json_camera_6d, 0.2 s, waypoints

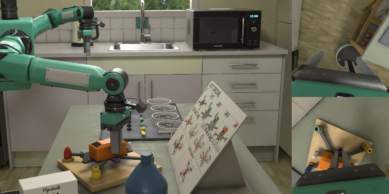R -90 157 1303, 0 97 24, -37 22 -90, 12. L -315 -241 2291, 0 97 24, 25 23 -94, 110. Base. Camera 1341, -1 -97 -24
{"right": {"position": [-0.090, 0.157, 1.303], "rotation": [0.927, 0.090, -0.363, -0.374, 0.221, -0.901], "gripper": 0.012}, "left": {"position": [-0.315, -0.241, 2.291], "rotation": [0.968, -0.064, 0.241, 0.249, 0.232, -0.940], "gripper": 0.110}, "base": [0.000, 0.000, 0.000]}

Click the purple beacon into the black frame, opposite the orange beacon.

{"right": {"position": [-0.089, 0.168, 1.305], "rotation": [0.927, 0.087, -0.364, -0.374, 0.222, -0.900], "gripper": 0.000}, "left": {"position": [-0.316, -0.241, 2.292], "rotation": [0.968, -0.065, 0.241, 0.249, 0.231, -0.940], "gripper": 0.110}, "base": [0.000, 0.000, 0.000]}
